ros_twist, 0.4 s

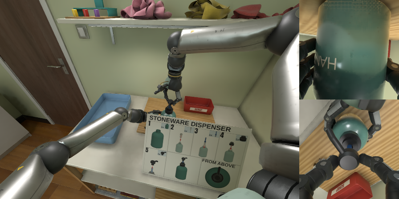R 550 -308 237, 0 0 -100, 94 33 -1, 27, tips 0 -23 145, 23 102 130, 0 21 147, -23 102 130. L 550 -305 87, -3 -90 -43, 100 -3 -1, 87, tips 0 55 145, 23 -50 147, 0 -50 147, -23 -49 146. Base. Head -20 38. Camera 136 -32 624, 74 -27 -62, -34 -94 0

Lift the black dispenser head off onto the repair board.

right_twist: {linear: {x: 0.000, y: -0.001, z: 0.050}, angular: {x: 0.00, y: 0.00, z: 0.00}}
right_gripper: {position: 0.010}
right_thumb: {thumb_x: 0.000, thumb_y: 0.030, thumb_z: -0.014}
right_index: {index_x: 0.000, index_y: -0.016, index_z: 0.014}
right_middle: {middle_x: 0.000, middle_y: -0.033, middle_z: -0.021}
right_ring: {ring_x: 0.000, ring_y: -0.016, ring_z: 0.014}
left_twist: {linear: {x: 0.000, y: 0.000, z: 0.000}, angular: {x: 0.00, y: 0.00, z: 0.00}}
left_gripper: {position: 0.072}
left_thumb: {thumb_x: 0.000, thumb_y: 0.000, thumb_z: 0.000}
left_index: {index_x: 0.000, index_y: 0.000, index_z: 0.000}
left_middle: {middle_x: 0.000, middle_y: 0.000, middle_z: 0.000}
left_ring: {ring_x: 0.000, ring_y: 0.000, ring_z: 0.000}
cmd_vel: {linear: {x: 0.000, y: 0.000}, angular: {z: 0.000}}
head: {pan: 0.00, tilt: 0.00}
